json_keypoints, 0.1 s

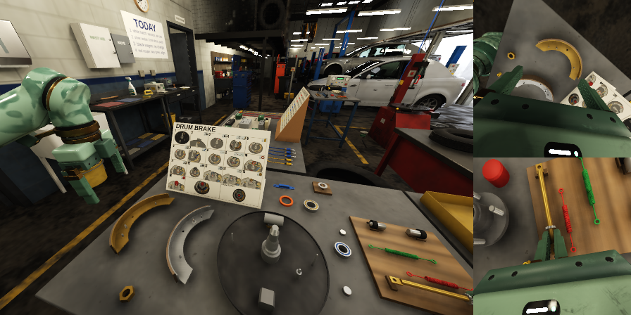R 438 -458 900, 1 59 -81, 100 -3 -1, 9. L 399 420 1085, 1 0 -100, 94 35 1, 110. Base. Head 14 31. Camera 175 22 1344, 83 21 -51, 25 -97 0
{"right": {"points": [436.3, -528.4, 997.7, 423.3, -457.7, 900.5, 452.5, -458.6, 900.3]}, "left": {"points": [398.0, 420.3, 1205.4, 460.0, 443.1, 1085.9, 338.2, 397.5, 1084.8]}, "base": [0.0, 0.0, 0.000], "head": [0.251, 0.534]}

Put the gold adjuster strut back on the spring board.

{"right": {"points": [435.4, -527.2, 988.1, 427.2, -456.5, 891.0, 447.2, -457.1, 890.9]}, "left": {"points": [397.9, 420.7, 1205.3, 459.8, 443.5, 1085.9, 338.1, 397.9, 1084.7]}}
